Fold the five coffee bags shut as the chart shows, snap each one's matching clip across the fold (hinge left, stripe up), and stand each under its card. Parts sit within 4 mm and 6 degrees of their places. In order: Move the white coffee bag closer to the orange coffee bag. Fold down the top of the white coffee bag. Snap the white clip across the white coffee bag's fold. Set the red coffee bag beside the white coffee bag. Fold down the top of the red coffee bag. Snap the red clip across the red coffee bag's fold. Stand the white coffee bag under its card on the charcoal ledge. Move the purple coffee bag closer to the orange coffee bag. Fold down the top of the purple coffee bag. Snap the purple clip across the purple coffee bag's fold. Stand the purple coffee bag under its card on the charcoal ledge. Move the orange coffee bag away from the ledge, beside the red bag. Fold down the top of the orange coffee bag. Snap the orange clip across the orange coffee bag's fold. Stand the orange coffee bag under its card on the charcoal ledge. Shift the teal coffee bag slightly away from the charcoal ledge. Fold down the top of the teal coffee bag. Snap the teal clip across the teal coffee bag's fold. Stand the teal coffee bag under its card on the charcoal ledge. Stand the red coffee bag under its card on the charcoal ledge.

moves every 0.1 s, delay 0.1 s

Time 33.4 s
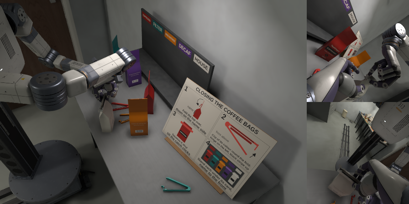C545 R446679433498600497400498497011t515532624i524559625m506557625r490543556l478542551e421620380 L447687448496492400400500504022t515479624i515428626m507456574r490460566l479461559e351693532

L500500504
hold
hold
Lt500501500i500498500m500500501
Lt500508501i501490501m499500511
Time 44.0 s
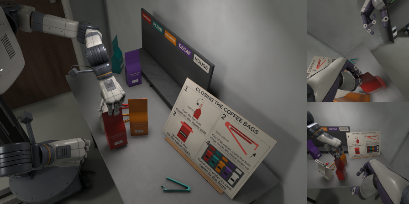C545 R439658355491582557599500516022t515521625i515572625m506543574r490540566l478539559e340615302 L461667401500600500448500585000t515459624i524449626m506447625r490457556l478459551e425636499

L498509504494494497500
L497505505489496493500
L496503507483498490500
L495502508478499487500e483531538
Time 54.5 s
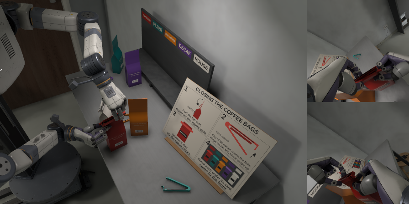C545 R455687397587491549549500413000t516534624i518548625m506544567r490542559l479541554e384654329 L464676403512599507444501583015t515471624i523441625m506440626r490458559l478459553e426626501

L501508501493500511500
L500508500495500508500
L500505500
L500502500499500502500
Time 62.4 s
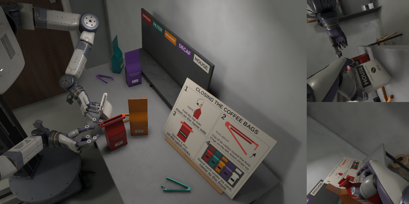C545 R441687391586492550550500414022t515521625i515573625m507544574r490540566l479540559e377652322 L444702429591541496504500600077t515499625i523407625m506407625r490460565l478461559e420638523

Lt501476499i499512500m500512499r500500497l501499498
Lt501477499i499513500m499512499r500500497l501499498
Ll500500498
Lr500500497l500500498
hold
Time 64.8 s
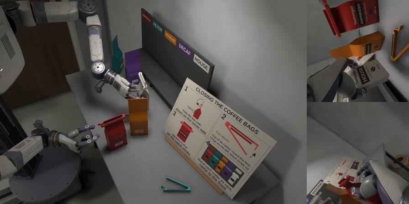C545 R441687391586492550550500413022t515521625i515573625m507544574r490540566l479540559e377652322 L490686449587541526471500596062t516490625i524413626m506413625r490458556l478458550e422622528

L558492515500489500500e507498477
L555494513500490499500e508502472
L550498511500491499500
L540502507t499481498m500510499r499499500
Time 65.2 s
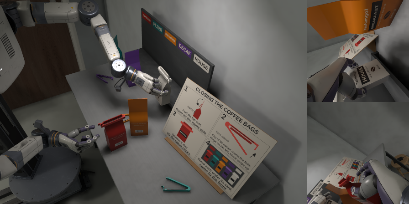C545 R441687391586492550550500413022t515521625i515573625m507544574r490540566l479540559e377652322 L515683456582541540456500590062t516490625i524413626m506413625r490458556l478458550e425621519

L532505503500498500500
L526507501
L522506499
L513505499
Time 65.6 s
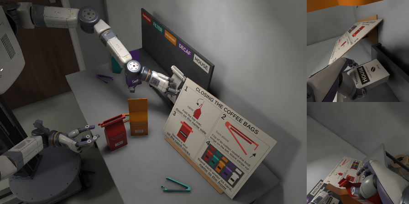C545 R441687391586492550550500413022t515521625i515573625m507544574r490540566l479540559e377652322 L529685459580541544452500587062t516490625i524413626m507413625r489457556l478458550e426626509

hold
hold
hold
hold
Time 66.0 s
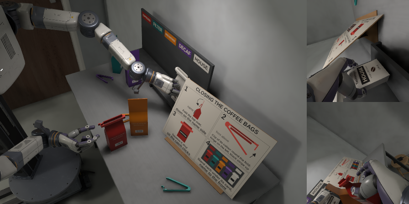C545 R441687391586492550550500413022t515521625i515573625m507544574r490540566l479540559e377652322 L533686458580541544452500588062t516490625i524413626m507413625r489457556l478458550e426628506

hold
L507502496501500499500
L513504492501499498500
L514504488501500497500
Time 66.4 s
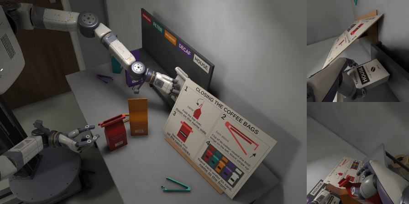C545 R441687391586492550550500414022t515521625i515573625m507544574r490540566l479540559e377652322 L534687458580540544452500588062t516490625i524413626m507413625r489457556l478458550e426629504

L512503488
L509503490
L505503491
L502503494
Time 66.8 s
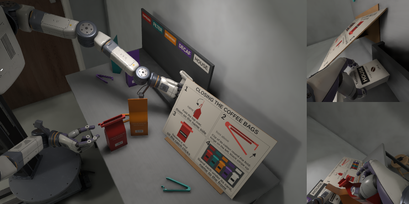C545 R441687391586492550550500413022t515521625i515573625m507544574r490540566l479540559e377652322 L539688454581538545452500588062t516490625i524413626m507413625r489457556l478458550e425635492

L501504497
hold
hold
hold
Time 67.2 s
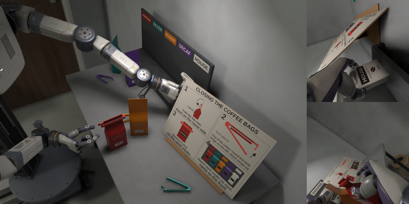C545 R441687391586492550550500413022t515521625i515573625m507544574r490540566l479540559e377652322 L540690452581538545452500588062t515490625i524413626m507413626r489457556l478458550e423637488

Lt500490500i500505500m500505500
Lt501500500i501500500m500501500
Lt500502500i500498500m500498500
Lt500503500i500496500m500496500
Lt500511500i500489500m500490500r500501502l500501501
L500501500t501519498i500483498m500481499r500500504l501502505
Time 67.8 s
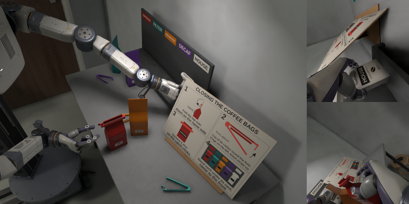C545 R441687391586492550550500414022t515521625i515573625m507544574r490540566l479540559e377652322 L540690452581538544452501588068t515493625i524410626m507410626r489457556l478458550e423637488

Lt500518497i500487498m500485499r500501504l500501504
Lt500510498m500493499l501502504
Li500499500r501503504l501501504
Lr500502505l501501504
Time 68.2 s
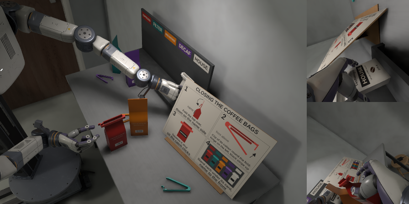C545 R441687391586492550550500414022t515521625i515573625m507544574r490540566l479540559e377652322 L540690452581538544452500588096t515512622i524394624m507393625r490458560l478460555e423637488

hold
Lr500500502l500500502
Lr500500501
Lt500499500
hold
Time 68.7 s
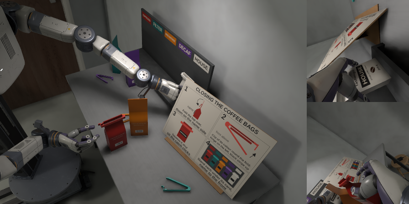C545 R441687391586492550550500414022t515521625i515573625m507544574r490540566l479540559e377652322 L540690452581538544452500588096t515512623i524394624m507394625r490460566l479461560e423637488

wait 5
L498503499500503500500
L494508498500509500500
L490512498500514500500
L488514499500516500500
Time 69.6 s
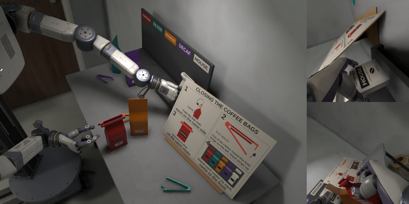C545 R441687391586492550550500414022t515521625i515573625m507544574r490540566l479540559e377652322 L539691451584538540457500590096t515512623i524394624m507394625r490460566l479461560e424638491

L486515500500516500500
L484514501500515500500
L483512504500513500500
L481509505500510500500
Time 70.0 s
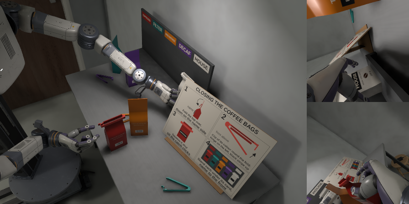C545 R441687391586492550550500414022t515521625i515573625m507544574r490540566l479540559e377652322 L533698450590538520478500598096t515512623i524394624m507394625r490460566l479461560e422644504

L480507505500507500500
L479504504500504500500
L479504503500502500500
L480502503
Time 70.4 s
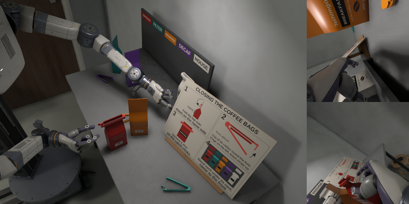C545 R441687391586492550550500414022t515521625i515573625m507544574r490540566l479540559e377652322 L525701452592538511488500599096t515512623i524394624m507394625r490460566l479461560e419647516

L485502502e498493514
L493500502e500494506
Le501497501
L500500500
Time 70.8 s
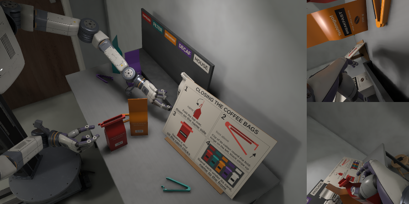C545 R441687391586492550550500414022t515521625i515573625m507544574r490540566l479540559e377652322 L519701453592538510489500599096t515512623i524394624m507394625r490460566l479461560e419645522

hold
hold
hold
hold
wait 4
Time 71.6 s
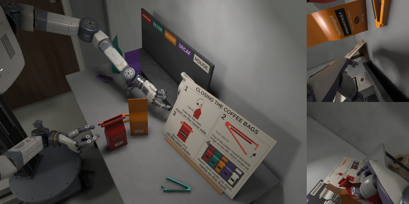C545 R441687391586492550550500414022t515521625i515573625m507544574r490540566l479540559e377652322 L519701453592538510489500599096t515512623i524394624m507394625r490460566l479461560e419644522

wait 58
L493492507496495500500t500485502i500508501m500509500
L485483515492490501500t500481502i500512501m500513500
L478472525490484504500i500511500m500513500
L472467530490480508500t500488500m500513500e498459532
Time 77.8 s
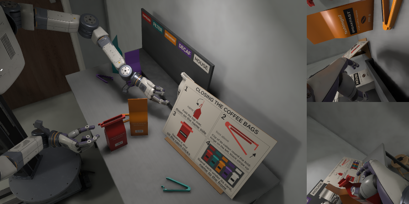C545 R441687391586492550550500414022t515521625i515573625m507544574r490540566l479540559e377652322 L515697457590540516480507598077t515497625i524405627m507404625r490460566l479461560e418641526

L470464533491479513500t500487500i500508499m500512500e497451530
L470463534493480517500t500487500i500512500m500512500
L471461535494483521500t500488500i500512500m500512500
L471461535495487524500t500491500i500512500m500512500
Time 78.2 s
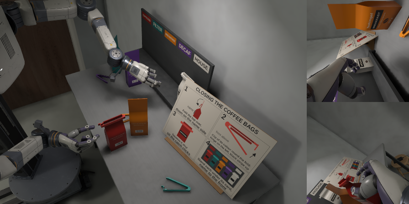C545 R441687391586492550550500414022t515521625i515573625m507544574r490540566l479540559e377652322 L502682472573559534451511586049t515482625i524417625m507419625r490460566l479461560e417623539

L474463534495492525500t500497500i500512500m500511500
L477465533495496524500t500498500i500510500m500505500
L479469532493500524500t500497500i500505500m500504500e475468524
L480473532491503523500t500497499i500501500m500501500e474492528
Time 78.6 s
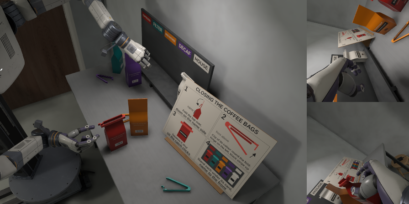C545 R441687391586492550550500414022t515521625i515573625m507544574r490540566l479540559e377652322 L490669486545582535441498581031t515477625i524431625m507431625r490460566l479461560e409601550

L481476534490504523500t500498500i500501500m500501500e476512529
L480481539487507523500t500496499i500503499m500502499e475517528
L478487543483510523500t500500501i500501500m500501500
L480492539483509519500t500501500
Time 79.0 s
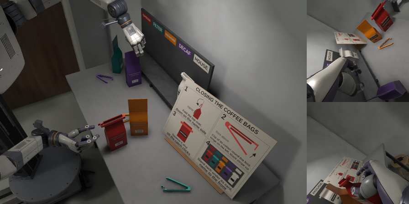C545 R441687391586492550550500414022t515521625i515573625m507544574r490540566l479540559e377652322 L480661501517597518449493586025t515473624i524433625m507433625r490460566l479461560e399602562

L484496531486508515500m500499501
L492498518491505509500
L498499507
hold
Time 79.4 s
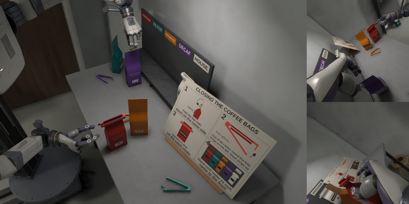C545 R441687391586492550550500414022t515521625i515573625m507544574r490540566l479540559e377652322 L474659511500600500459500591027t515474624i524432625m507432625r490460566l479461560e392608568

hold
L501508501500500500500t500497500i500504500m500504500
L501517502500501500500t500495500i500505500m500505500
L501523501i500505500m500506500
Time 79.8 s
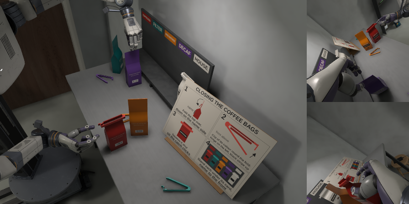C545 R441687391586492550550500414022t515521625i515573625m507544574r490540566l479540559e377652322 L474661511500600500459500591024t515473624i524434625m507434626r490460566l479461560e393608568

L500522500t500496500i500505500m500506500
L500517500t500496500i500505500m500506500
L500511500i500506500m500506500
Lt500496500i500506500m500506500
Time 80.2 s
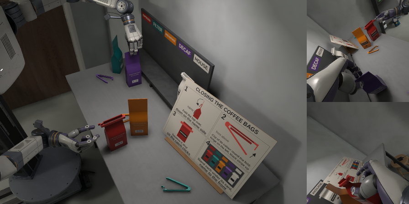C545 R441687391586492550550500414022t515521625i515573625m507544574r490540566l479540559e377652322 L474669511500600500459500591012t515468624i524440626m507442626r490460566l479461560e393612567

Lt500496500i500506500m500506500
L500500500t500496500i500506500m500505500
Lt500496500
Lt500496500
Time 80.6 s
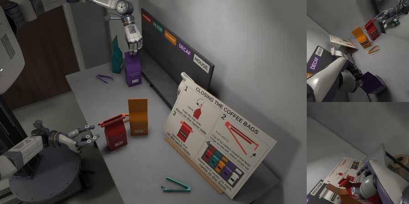C545 R441687391586492550550500414022t515521625i515573625m507544574r490540566l479540559e377652322 L474670511500600500459500591001t515463624i524447626m507448626r490460566l479461560e393612567

Lt500497499i499503499m499503499
Lt501490496i498506497m499507496r500499498l500500498
Lt502483493i497510496m499510494r500500497l501500497
Lt502481492i497510496m499510494r500500497
L500498500m499509495r500500497l501499497
L500488499r500500497e499491500
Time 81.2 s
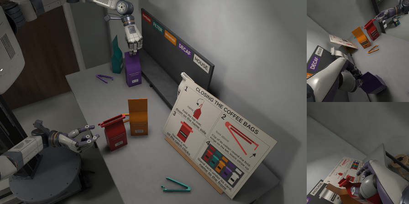C545 R441687391586492550550500414022t515521625i515573625m507544574r490540566l479540559e377652322 L474670511500600500459500591000t515461624i523450625m507450625r490460563l479461557e393612567

L500477496500498500500l501499498
L501475482499491500500r500499497l500500498
L501481468500483500500
L502489456500476500500r500499497l500500498e508479491
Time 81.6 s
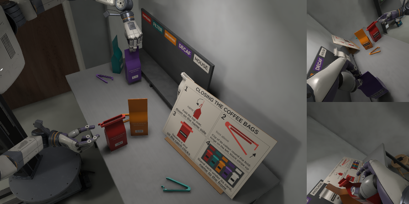C545 R441687391586492550550500414022t515521625i515573625m507544574r490540566l479540559e377652322 L474663508500600499454501589000t515461624i523449626m508450625r490460560l479460554e393609567

L503494451500473499500e513473485
L503497450500472499500
L502498451500472500500t501482493r500499499l500499499
L502500451500473500500
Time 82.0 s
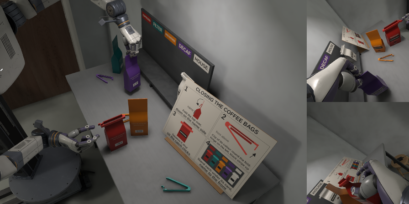C545 R441687391586492550550500413022t515521625i515573625m507544574r490540566l479540559e377652322 L475661489501600500426500567000t515461624i523449626m508450625r490459557l479460552e398599561

L502502453500474500500
L503506461499477499500r499499499l500499499
L502514477499486499500
L500517490500494500500
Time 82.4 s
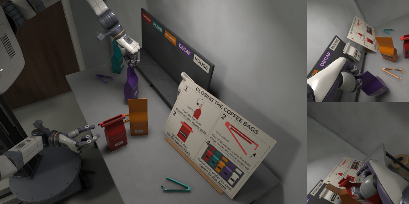C545 R441687391586492550550500413022t515521625i515573625m507544574r490540566l479540559e377652322 L476662470501600500407500536000t515461624i523449625m508450625r490458557l478459551e409593547

L500511499500498500500
hold
hold
hold
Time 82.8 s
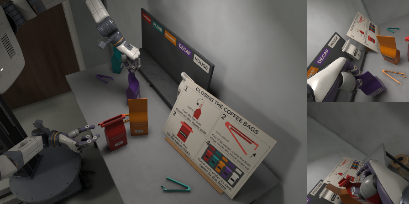C545 R441687391586492550550500414022t515521625i515573625m507544574r490540566l479540559e377652322 L476667468501600500405501531000t515461624i523449625m508450625r489457556l478458551e412595544

hold
L498505500500501500500
L496509501499502498500
L495509502498502494500
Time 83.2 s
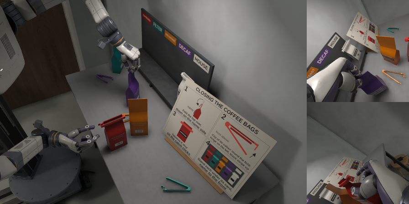C545 R441687391586492550550500414022t515521625i515573625m507544574r490540566l479540559e377652322 L476667467501600500405501532000t515461624i523449625m508450625r489457556l478458551e412595544

L495505502497501489500
L493502503495501482500
L491502502492500477500
L491503503491500474500
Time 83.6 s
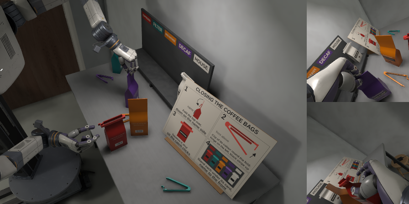C545 R441687391586492550550500414022t515521625i515573625m507544574r490540566l479540559e377652322 L474670468517599496407517533000t515461624i523450625m508450625r489457556l478458551e409601550

L492504503491500474500
L492504502491500474500i499509497m497510495e485542516
L492505502491500474500e486540512
L494505501493500477500
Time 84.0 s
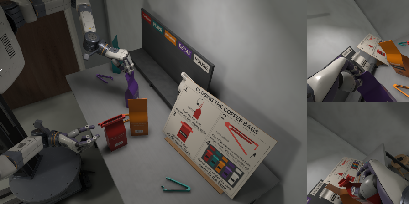C545 R441687391586492550550500414022t515521625i515573625m507544574r490540566l479540559e377652322 L472670469551584484421554528000t515461624i523449626m507450625r489457556l478458551e403617559

L495504501494500482500i497508497m502508496
L497503501497500489500
hold
Lm499509495
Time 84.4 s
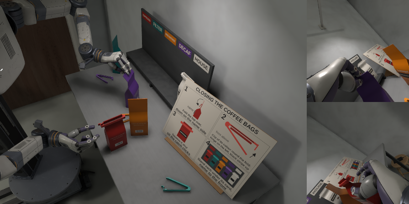C545 R441687391586492550550500414022t515521625i515573625m507544574r490540566l479540559e377652322 L471671469571567477437574523000t515462624i524450626m507450626r489457556l478458551e399629561

hold
R499500502500499500500 Lt501486495i499505498m498507496
R492497510500498499500 Lt500495499i500502500m499502499
R485492522500496498500 Lt500501500i500499500m500499500
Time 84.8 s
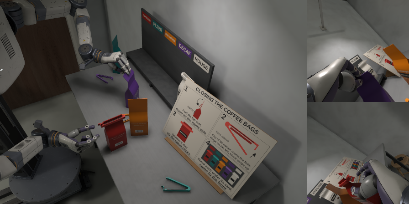C545 R441687391586492550551500414022t515521625i515573625m507544574r490540566l479540559e377652322 L471671469571567478438575523000t515462624i523450626m508450625r489457556l478458551e399629561

R486487536500492497500e511507512 Lt500503500i500494502m500497500
R494483546500489496500e518506517 L499499500t500505500i500493501m500495500
R510481550499487496500e524502520 L493494503499500500500t500517499i499482499m500480499r500500503l501502502
R525482548499487497500e527496520 L484489507499500501500t500527500i500476499m500470500r500501504l500501503
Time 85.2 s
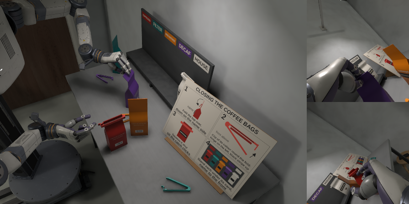C545 R436682405580488559559498419022t515521625i515573625m507544574r490540566l479540560e381655327 L470671469571567478438575523004t515465624i524445627m508447626r489457556l478458551e399629561

R535481546499486498500e528489519 L478494517497498504500t500525500i500476500m499476500r500502507l501502506
R540481545499484499500e528484517 L475505526494495507500t500513500i500483499m499484500r500501504l500500504
R541482542499483501500e526480515 L478521533491491512500i500492499r500499503l500500502
R543483541499483502500e526478516 L484532536489487517500m499497500r500500502l500500502
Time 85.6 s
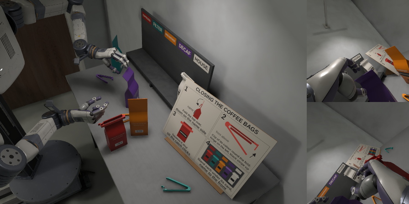C545 R449674425566486574574495433022t515521625i515573625m507544574r490540566l479540560e393652335 L462669476568569477433572518058t515492624i523418626m507418626r490459562l478460556e392627568

R545483540499481503500e525475516 L490536535489483521500
R545483540499480504500e524475518 L493536531490480523500r500500502
R541485537499482505500e522477520 L491533527491477523500r500500502l501500501
R534490535498486504500 L488530526492475522500
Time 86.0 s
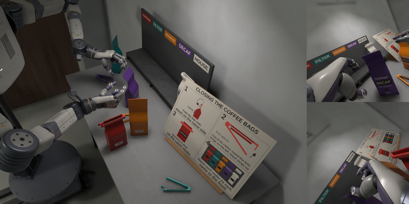C545 R466667443544489589589497455022t515521625i515573625m507544574r490540566l479540560e403642342 L456684490552583479415551490062t515492624i523415625m506415626r490459564l478460558e385628572

R524501532498491503500 L483527526493474521500r500501501l501500501
R513510528 L479525525495474520500
R503515520 L475523524496472518500e506503496
R497516512 L472520524498471517500e507503495
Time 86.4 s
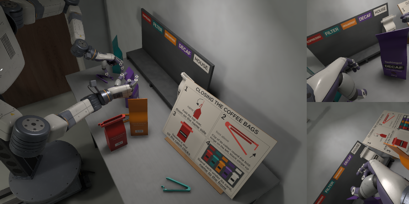C545 R476667458531491595595500469022t515521625i515573625m507544574r490540566l479540560e410640353 L449696501532594485414521453062t515492624i523415625m506415626r490459566l479460559e385630571

R492517506 L469518524500470516500e506506495
R491518503 L467516524501470515500e504507496
R492519502 L468516526502470513500e502507497
R495519502 L470514527503471512500e501506497
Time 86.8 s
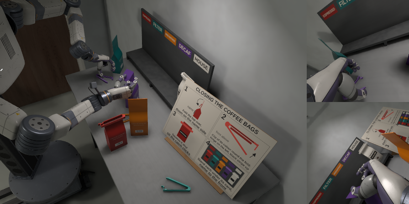C545 R474673461532492595595500468022t515521625i515573625m507544574r490540566l479540560e410645356 L435704512514599492439503421062t515492624i523415625m506415626r490460566l479460559e387632570

R499520501 L476511523504477510500
R501519500e499508507 L484507517503483508500
R501512499 L492504509502490504500
Rt499499499
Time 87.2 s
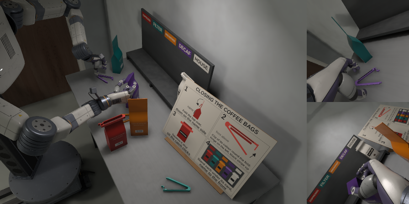C545 R473681462532492595595500468022t516521625i515573625m507544574r490540566l479540560e409649359 L424709522502600499469500405062t515492624i523415625m506415626r490460566l479460559e387634569

hold
hold
Rt499500500
hold
R500500500t500504501i500496500 L501505501500500501500t500494500i500505500m500505500
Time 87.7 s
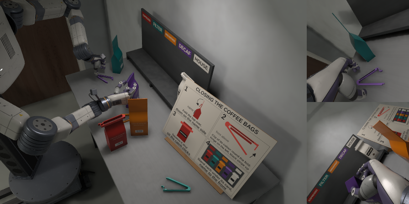C545 R473682462532492595595500468023t515520624i515573625m507544574r490540566l479540560e409650359 L424709522500600500472500404062t515492624i523415625m506415626r490460566l479460559e387634569

R498501502501500500500 L501513502
R497501503t500501500i500496500 L501519502500501501500i500505500m500505500
R498501502t500498500i500495500 L500521501t500496500i500505500m500505500
R499501501 L500518501t500496500i500505500m500506500
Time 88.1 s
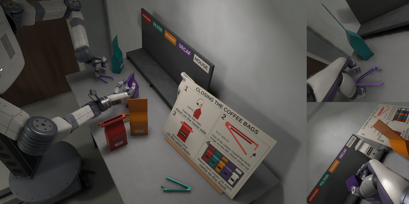C545 R472683462532491594595500468019t515523625i515569625m507544574r490540566l479540560e409650360 L424715523499600500471500404051t515486624i523421625m506420626r490460566l479460559e387636569

R500502500i500495500 L500512500t500496500i500505500m500506500
Ri500495500 L500507500t500496500i500505500m500506500
R501501499i500495500 Lt500496500i500505500m500506500
R502501499i500495500 Lt500496500i500505500m500506500
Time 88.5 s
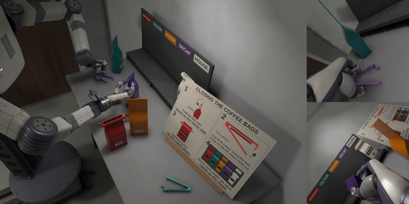C545 R472683462532491594595500468018t515520625i516563625m507544574r490540566l479540560e408651360 L424720523499600500471500404039t515482624i523427625m506428626r490460566l479460559e387638568

R503501499i501495500 Lt500496500i500505500m500506500
R503501499i501495500 Lt500496500i500505500m500506500
R503501499i501495500 Lt500496500i500505500m500506499
R503501499i500495500 Lt500496500i500505500m500506499
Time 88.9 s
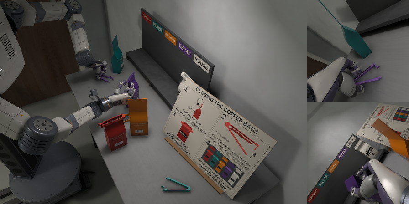C545 R473683462532491594595500468015t515520625i516557626m507544574r490540566l479540560e408651360 L424720523499600500471500404028t515477624i523433625m506435626r490460566l479460559e387638568

R503501499i500495500 Lt500495500i500505500m500506500
R503500499t500507499i500497499r500501499 Lt499495500i500505500
R502500499t500508499i501497498m500500497r500500497l500500498 Lt499495500i500505500m500505500
Rt500509499i501497499 Lt499500500i500505500m500501500
